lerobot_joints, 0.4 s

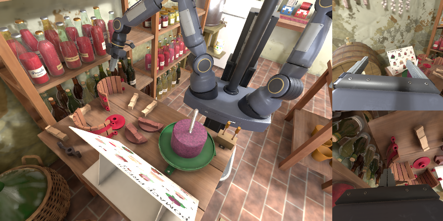R joints 51 9 -24 99 28 43 105, 251 -627 920, 40 -14 -91, 33 94 0, 0. L joints 38 -29 -9 124 71 76 63, 331 277 1201, 82 -57 -7, -57 -81 -14, 110. Torso joints 456. Base. Camera 850 -43 1439, -64 -26 -72, -44 89 7
{"right_j1.pos": 51.4, "right_j2.pos": 8.8, "right_j3.pos": -24.1, "right_j4.pos": 98.6, "right_j5.pos": 28.1, "right_j6.pos": 43.1, "right_j7.pos": 105.3, "right_grip.pos": 0, "left_j1.pos": 37.6, "left_j2.pos": -29.5, "left_j3.pos": -9.1, "left_j4.pos": 124.3, "left_j5.pos": 71.2, "left_j6.pos": 76.1, "left_j7.pos": 63.1, "left_grip.pos": 100, "t1.pos": 456.3, "forward.pos": 0.0, "left.pos": 0.0, "turn_left.pos": 0.0}

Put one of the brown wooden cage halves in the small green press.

{"right_j1.pos": 47.2, "right_j2.pos": 7.8, "right_j3.pos": -24.6, "right_j4.pos": 100.5, "right_j5.pos": 23.8, "right_j6.pos": 37.3, "right_j7.pos": 117.2, "right_grip.pos": 31, "left_j1.pos": 37.6, "left_j2.pos": -29.4, "left_j3.pos": -9.2, "left_j4.pos": 124.4, "left_j5.pos": 71.2, "left_j6.pos": 76.1, "left_j7.pos": 63.0, "left_grip.pos": 100, "t1.pos": 456.3, "forward.pos": 0.0, "left.pos": 0.0, "turn_left.pos": 0.0}
